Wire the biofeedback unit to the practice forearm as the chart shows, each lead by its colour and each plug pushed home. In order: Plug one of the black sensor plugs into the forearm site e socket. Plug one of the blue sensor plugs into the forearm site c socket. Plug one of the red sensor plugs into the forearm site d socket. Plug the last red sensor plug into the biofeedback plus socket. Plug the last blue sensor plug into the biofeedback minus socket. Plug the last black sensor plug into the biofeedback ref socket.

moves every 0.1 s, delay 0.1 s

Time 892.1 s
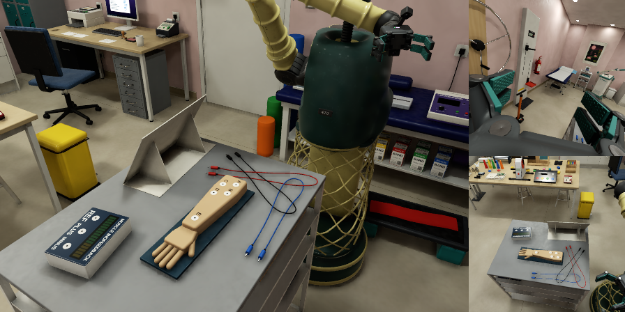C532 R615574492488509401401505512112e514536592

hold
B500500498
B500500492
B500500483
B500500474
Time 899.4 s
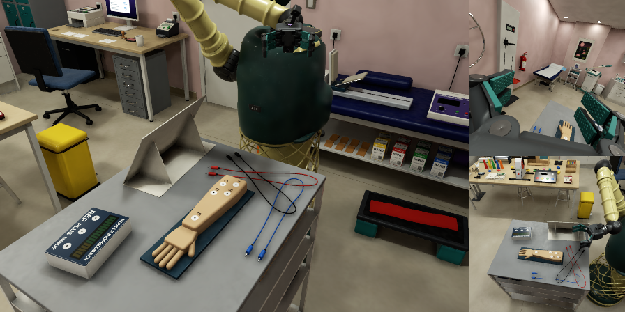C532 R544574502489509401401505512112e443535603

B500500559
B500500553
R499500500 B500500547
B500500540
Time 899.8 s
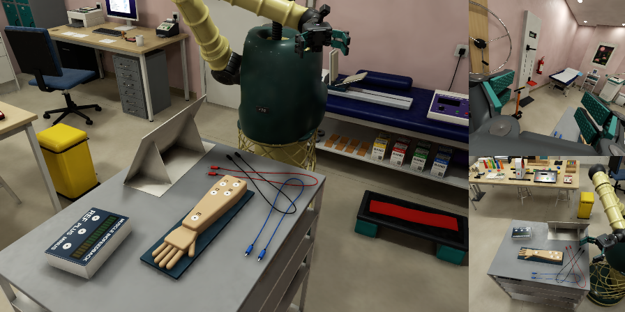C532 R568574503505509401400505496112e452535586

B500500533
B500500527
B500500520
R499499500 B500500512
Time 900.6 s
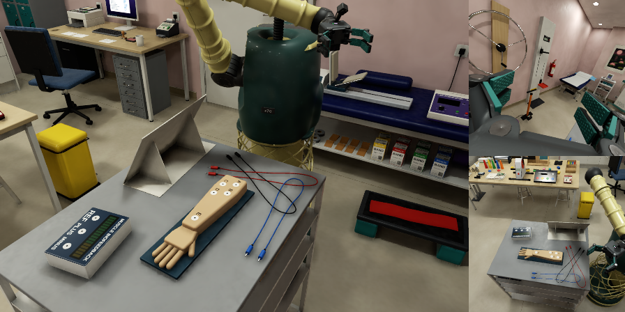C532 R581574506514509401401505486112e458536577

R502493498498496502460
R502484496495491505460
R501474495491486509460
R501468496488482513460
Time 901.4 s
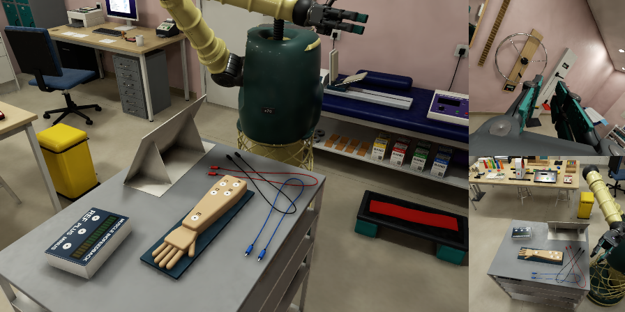C532 R581554505551493414417468454026e437540585

R492479511483484518500
R489483512483485518500
R487487514483486518500
R485491514483487518500
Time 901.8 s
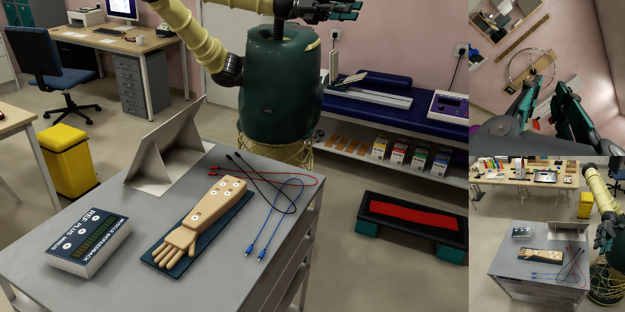C532 R576547509570490429441436450026e424543593

R483495515483488519500
R481499515483488520500
R479503515483489520500
R476506514483490520500
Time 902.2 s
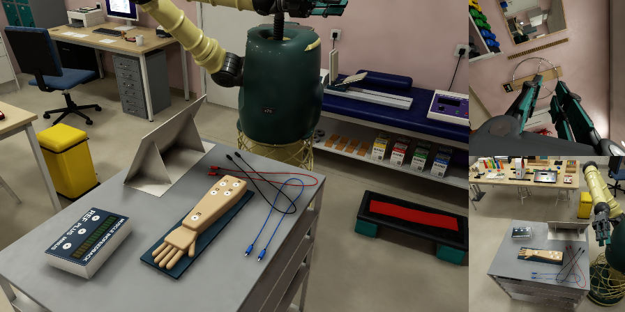C532 R568546516583496445470412462026e413546603

R474509514483490521500
R472513514484490521500
R469516513484490521500
R466519511484490522500
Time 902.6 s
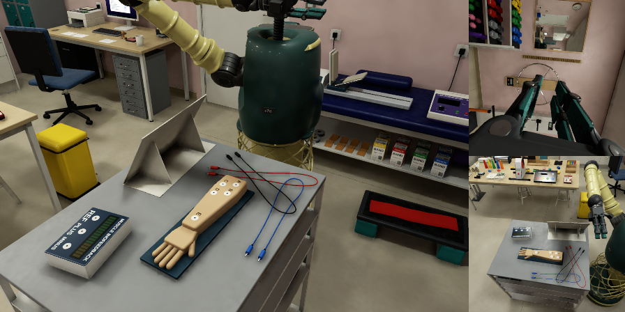C532 R555552522590510457503401485026e403550613

R463521511485491522500
R461524510486491522500e480514522
R458527510486491523500e481515521
R454529508487492524500e482515522
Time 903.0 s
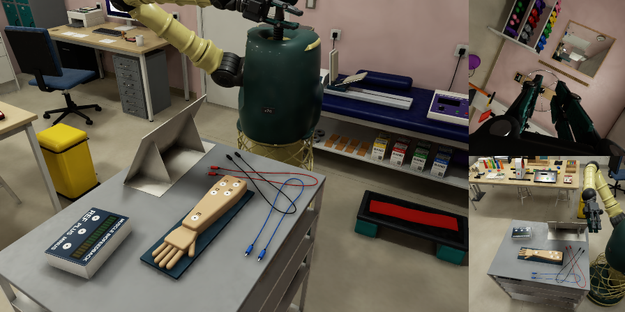C532 R538562527589530465535407509026e394557623

R450530508488492524500e483515523
R447531508489492525500e484515523
R445531507490492524500
R445531507492492524500
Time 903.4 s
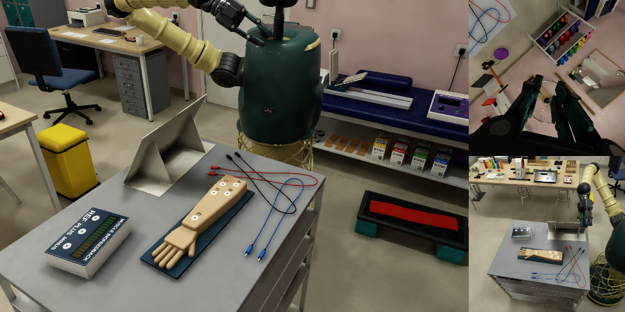C532 R515575530578553467562428531026e386565633

R444530508494492523500
R444529508495493523500
R443528508496493522500e489516518
R443527509497493522500e489517517
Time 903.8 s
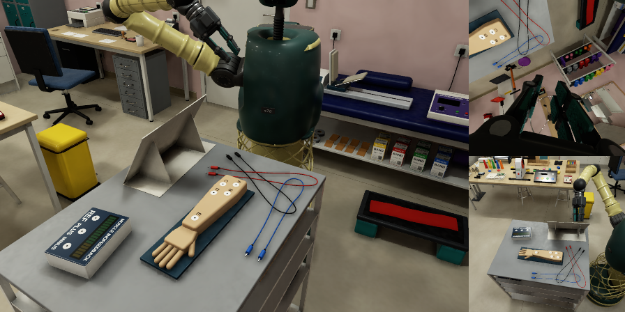C532 R490588534561573470577454544026e380573642

R442527510499494521500e490516517
R443525512500495520500e491515518
R443524514501494520500e488523512
R442523515502494520500e487527509
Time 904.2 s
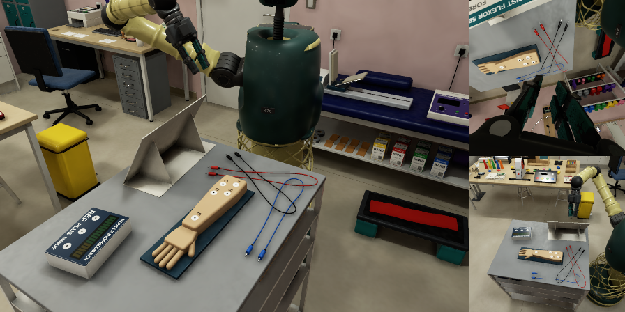C532 R465599539541587474582477553026e375582649

R441522515504495519500e490523512
R444520517505496518500e493518514
R453515517504496516500
R464511514504497513500
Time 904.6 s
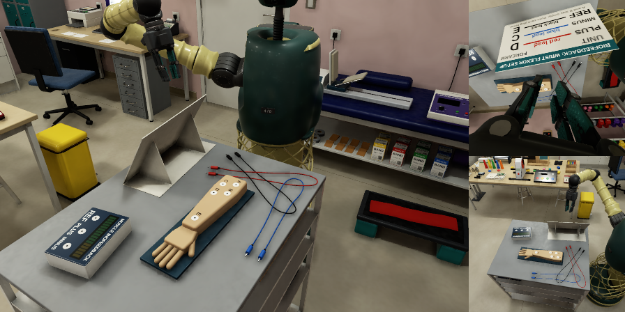C532 R440608546520596480581495558026e371592655

R476508510504498509500
R485505506503499505500
R493502503501500503500
R497500502
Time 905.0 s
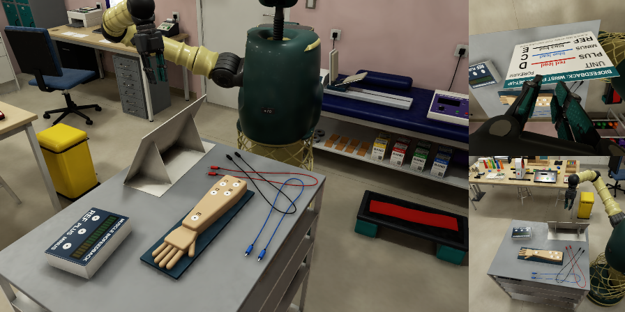C532 R432611550512598484580499559026e370595657

hold
R501500499
R502500499
hold
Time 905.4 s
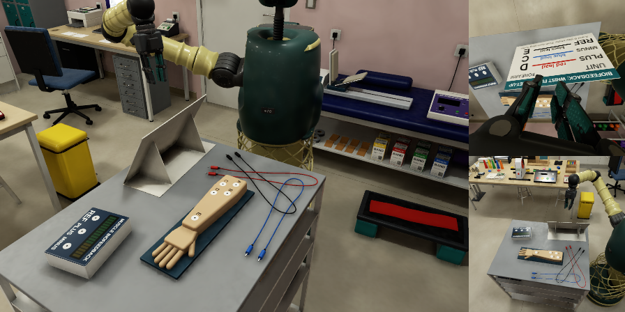C532 R432611550512598484581500559026e370595657

hold
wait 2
R502499500
hold
hold
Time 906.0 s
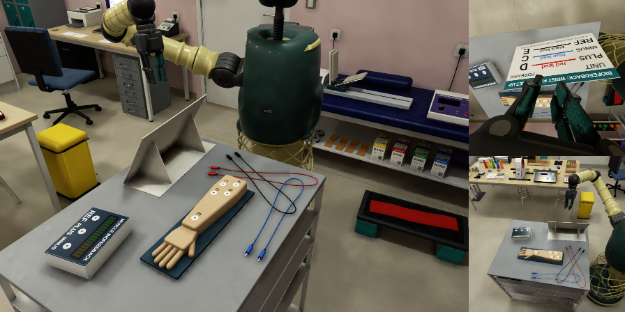C532 R432610550512598484581500559027e370594657

hold
R509495500501500501520
R520492500503500502500
R537503499509500507500
R550519498515501511500e522451457
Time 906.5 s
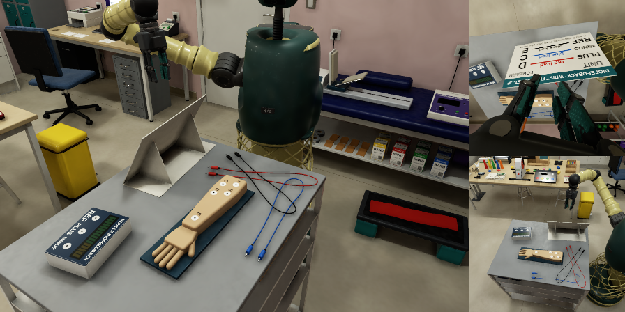C532 R438609550509599488581500559047e374585652

R553529496519501513500e528448446
R549532496519501514500e534450441
R544535498519501513500e539455438
R541537498519502512500e542462434
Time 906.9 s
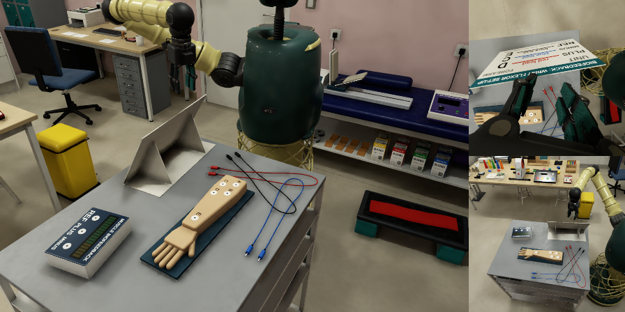C532 R459621549489598515581501558046e388563627

R540539497519502512500e545471430
R540540496519501513500e549479427
R538542497519501512500e552488425
R537544498519501512500e553497424
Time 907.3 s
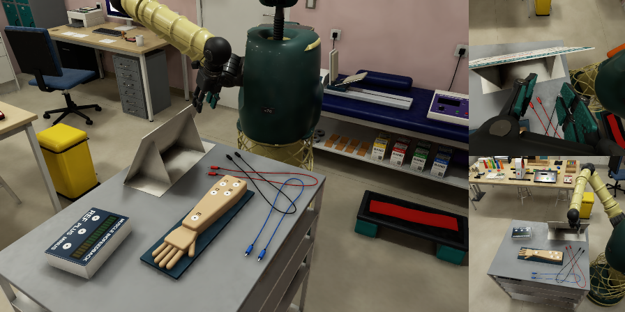C532 R477639548471586542583500556046e410553595

R535547498519501512500e555508423
R533550498519502513500e556519424
R530553499520502513500e555530426
R526555500520501512500e552540431
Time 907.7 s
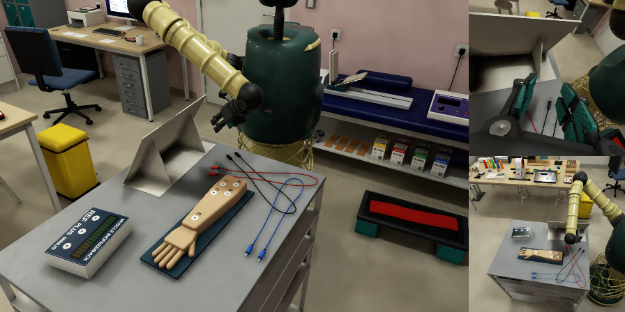C532 R492660547457562566584500554046e435561561

R520553501518501511500e551540441
R513545502514501509500e550526458
R508534503509501506500e538518473
R504523502
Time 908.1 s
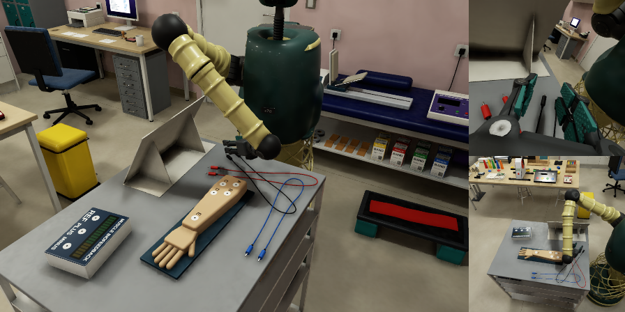C532 R499681547450536579585500553046e456574541

R500514501501500500500
R499507501
hold
hold
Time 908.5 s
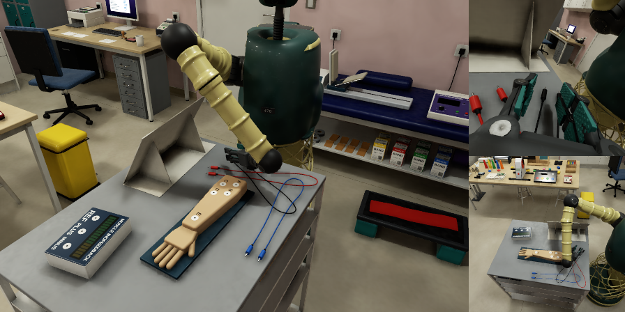C532 R500686548450534580585500553046e457577539

R500500500
hold
R499500500
hold
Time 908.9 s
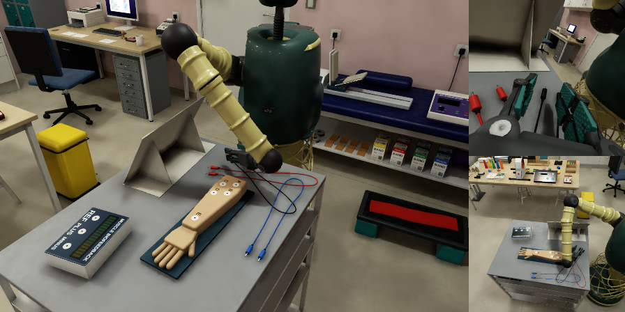C532 R499686548450534580585500553046e457577539

hold
hold
R500500500
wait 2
R500500501500500500480
R499502502
R498503503
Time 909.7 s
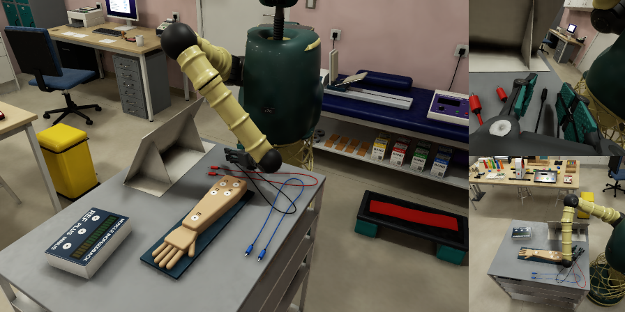C532 R499687548450534580585500553032e457577539

R498503504500501500500
R498503504
R498503504
R498503504
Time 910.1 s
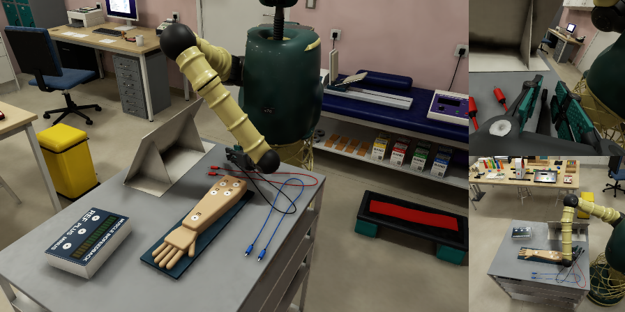C532 R498688550451534580585500552026e456578539

R498503504
R498503504500501500500
R498503504
R498504504
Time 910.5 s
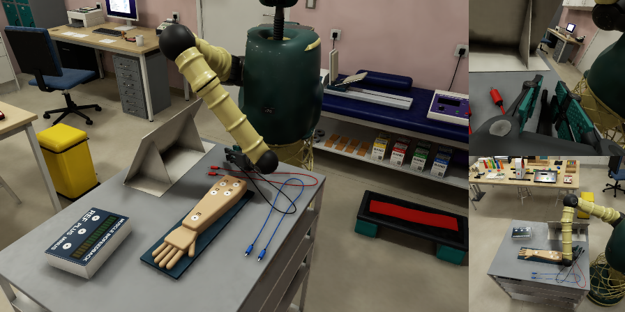C532 R497690552452534581586500552026e455578539

R498504504
R498504504
R498504504
R499504504e496505499
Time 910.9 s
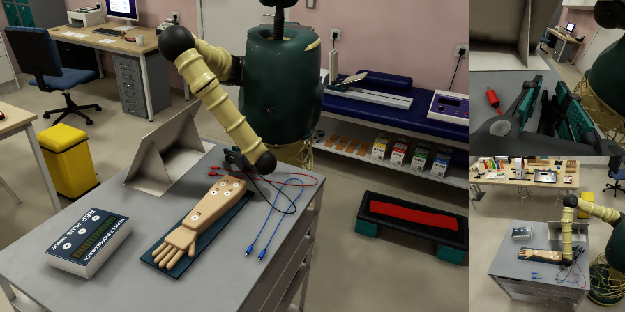C532 R496692553452534581586500552026e454579539

R499503504
R498504503
R499504503
R499504504
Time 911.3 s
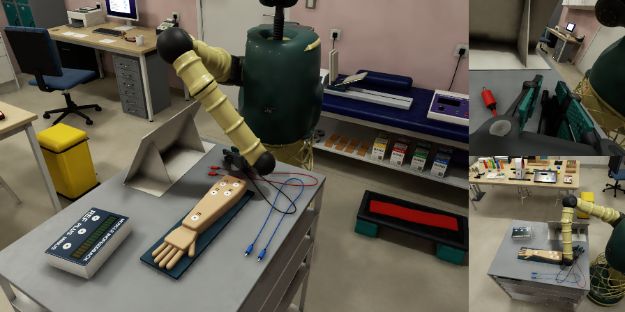C532 R495693555452534581586500552027e453581539

R500500500
hold
hold
hold
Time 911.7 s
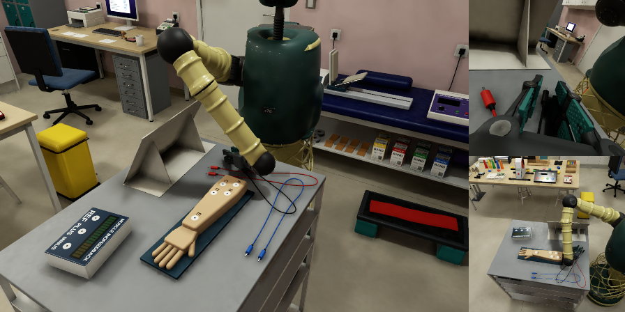C532 R495693555452534581586500552026e453581539

hold
hold
R501500501
R501500501499501500473
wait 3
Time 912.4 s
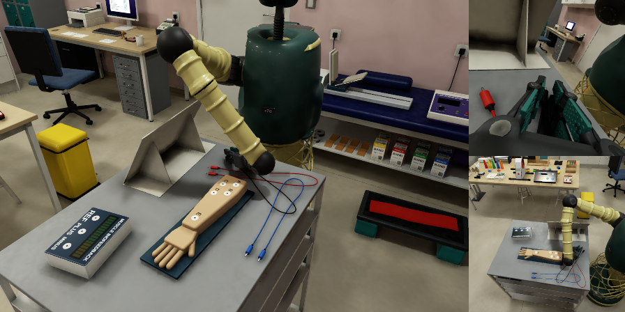C532 R496693555452535581586500551012e453580539

R500500500
hold
hold
R499489495499499500500
R498477488497497498500
